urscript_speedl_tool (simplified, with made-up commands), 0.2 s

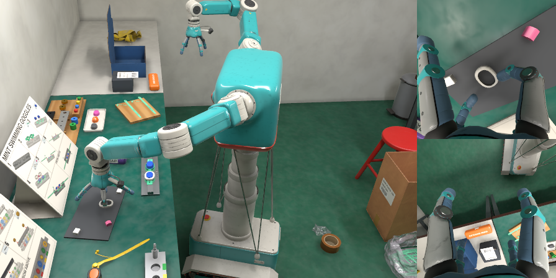R -46 788 2021, 1 100 0, -82 1 -58, 126, tips 0 -73 123, 72 0 123, 0 72 123, -72 0 123. L -333 1007 1105, 1 100 -1, 21 -1 -98, 48, tips 0 31 112, 96 0 109, 0 -31 111, -96 0 108. Base. Camera 1043, 2 55 83, 100 -4 0

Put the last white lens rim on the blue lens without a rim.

right: speedl(in_tool([0.000, 0.000, 0.000, 0.00, 0.00, 0.00]), a=5)
right: rq_move(0)
right: set_thumb([0.000, 0.000, 0.000])
right: set_index([0.000, 0.000, 0.000])
right: set_middle([0.000, 0.000, 0.000])
right: set_ring([0.000, 0.000, 0.000])
left: speedl(in_tool([-0.009, 0.008, 0.020, 0.00, 0.00, 0.00]), a=5)
left: rq_move(157)
left: set_thumb([0.000, 0.000, 0.000])
left: set_index([0.000, 0.000, 0.000])
left: set_middle([0.000, 0.000, 0.000])
left: set_ring([0.000, 0.000, 0.000])
set_base([0.000, 0.000, 0.00])
